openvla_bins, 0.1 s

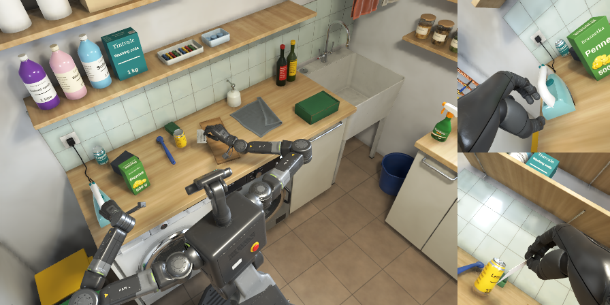R -119 -99 1795, -66 2 75, -47 -79 -40, 0, tips 15 45 123, 24 53 124, 6 52 124, -10 43 56, -22 42 51. L -509 269 1483, -22 43 88, 66 72 -19, 30, tips 15 -24 124, 24 -69 125, 6 -69 125, -10 -40 66, -21 -39 60. Base. Camera 1401, -8 -69 -72

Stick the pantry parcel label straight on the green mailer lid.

129 128 129 128 128 128 0 128 128 128 128 128 128 128 128 128 128 128 128 128 128 128 129 127 128 128 128 128 80 128 128 128 128 128 128 128 128 128 128 128 128 128 128 128 122 110 128
